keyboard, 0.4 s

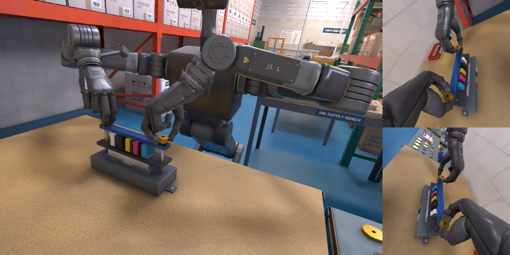R -216 219 552, -1 100 0, 59 1 -81, 19, tips 15 30 124, 24 64 125, 6 64 125, -10 40 60, -21 40 54. L -47 218 465, 1 100 0, 98 -1 18, 19, tips 16 -29 124, 24 -64 125, 6 -63 125, -10 -40 60, -21 -40 55. Base. Camera 1161, 3 38 93, 100 -9 0

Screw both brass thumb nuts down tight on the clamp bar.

R> d1 f1 s1 e42 x15 ring -1 2 -3 little -1 1 -3 L> e42 x14 thumb -2 0 0 ring 1 -1 -1 little -1 -1 -2
